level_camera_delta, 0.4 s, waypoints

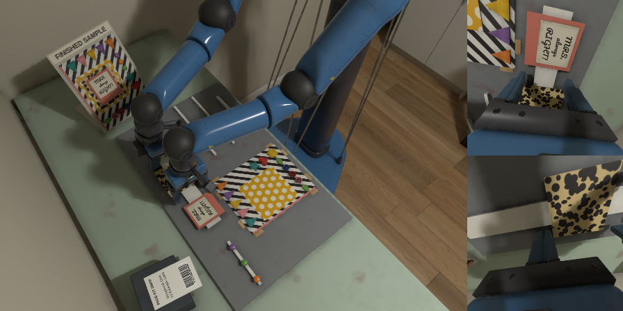R -235 853 516, -11 99 -8, 60 0 -80, 4. L -123 852 430, 0 100 0, -81 0 -59, 77. Base. Camera 1692, 0 84 54, 100 0 0

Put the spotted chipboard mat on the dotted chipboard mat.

R502513496500500500503 L497514503 B500500500
